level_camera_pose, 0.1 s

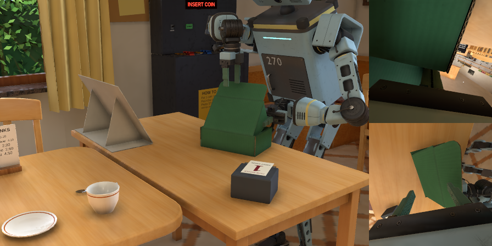R 185 269 1634, 1 100 0, 57 0 82, 80. L 309 431 1589, -55 11 -83, 84 3 -55, 2. Base. Camera 541, 0 26 97, 100 1 0
R546567659501600500557500582080 L577608647445511417584503445002 B500500500

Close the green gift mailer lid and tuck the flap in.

R546567658501600500557500582080 L577608647445512417584503445000
